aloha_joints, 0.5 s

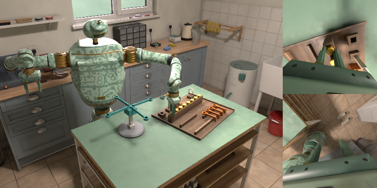R joints 107 84 -75 123 162 -144 98, 336 -393 274, -1 0 -100, 1 -100 0, 60. L joints 84 72 -87 96 114 -97 -34, 457 444 79, 1 0 -100, -100 -5 -1, 25. Torso joints 339. Base. Camera 1694 -28 904, -87 19 -47, 21 98 -1
[1.460, 1.261, -1.510, 1.669, 1.993, -1.695, -0.589, 0.23, 1.859, 1.471, -1.304, 2.147, 2.836, -2.513, 1.708, 0.54, 0.339, 0.000, 0.000, 0.000]

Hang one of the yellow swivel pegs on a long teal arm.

[1.572, 1.278, -1.472, 1.699, 2.131, -1.886, -0.494, 0.00, 1.859, 1.471, -1.304, 2.147, 2.835, -2.513, 1.708, 0.54, 0.339, 0.000, 0.000, 0.000]
